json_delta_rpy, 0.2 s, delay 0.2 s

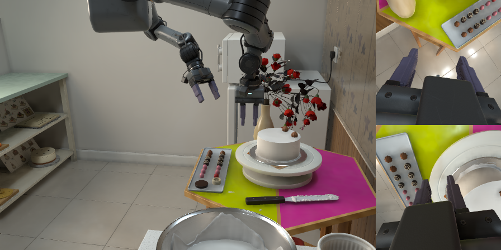R 413 -119 151, 0 1 -100, 97 -25 0, 30. L 299 110 183, 32 -53 -78, -85 -52 0, 70. Base. Camera 150 -1261 553, 4 94 -33, 100 -5 -3

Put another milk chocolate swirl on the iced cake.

{"right": {"position": {"x": -26.8, "y": 17.6, "z": -28.9}}}
